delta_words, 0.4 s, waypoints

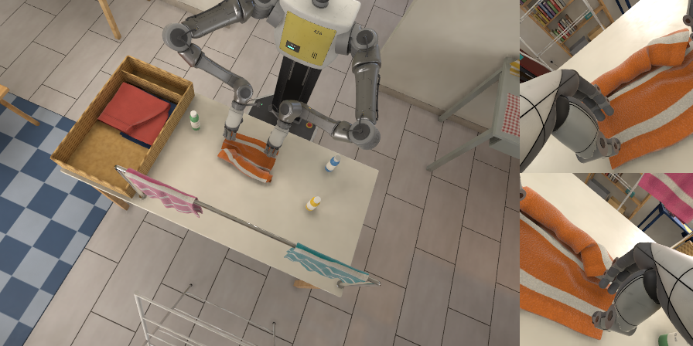R 15 1354 701, -1 100 -3, -39 -3 -92, 36, tips 14 25 134, 25 77 135, 6 77 135, -11 77 132. L 191 1355 629, -1 100 -3, 40 4 92, 35, tips 14 -25 134, 25 -77 135, 7 -77 135, -11 -77 132. Base. Camera 2218, 10 93 34, 99 -10 0

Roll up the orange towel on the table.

R right 1 down 44t500500500i500500500r500500500 L right 1 down 44 near 3 open 1t500500500i500500500m500499500
